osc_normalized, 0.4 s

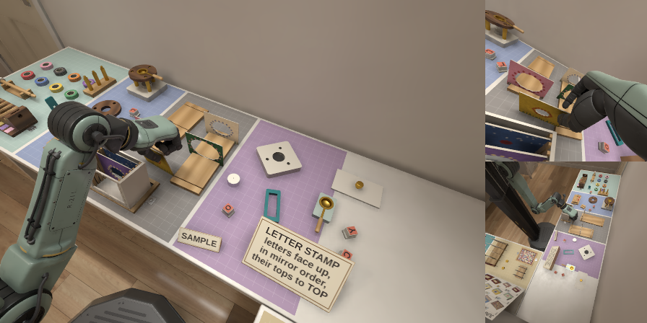R 533 -129 106, 9 2 -100, 89 -45 8, 6, tips 20 39 149, 21 74 150, 8 53 89, -13 48 79. Base. Camera 155 -409 619, 61 9 -78, 20 -98 5

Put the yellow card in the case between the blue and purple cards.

[0.050, 0.083, -0.001, -0.385, 0.162, -0.030, 0.89, 0.000, 0.000, 0.000, 0.000, 0.000, 0.000, 0.000, 0.000, 0.000, 0.000, 0.000, 0.000, 0.000, 0.000, 0.000]
